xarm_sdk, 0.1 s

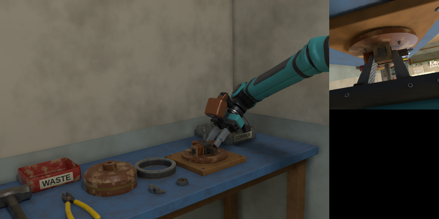R 639 350 60, -39 66 -64, -87 -50 1, 32. Base. Camera -499 626 405, 98 -10 -19, -11 -99 -4
arm.set_servo_cartesian([639.3, 350.3, 60.4, 179.4, 50.1, -60.4])
arm.set_gripper_position(245)
base.move(0.0, 0.0, 0.0)

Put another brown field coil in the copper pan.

arm.set_servo_cartesian([640.5, 348.5, 60.9, 179.4, 50.1, -60.3])
arm.set_gripper_position(0)
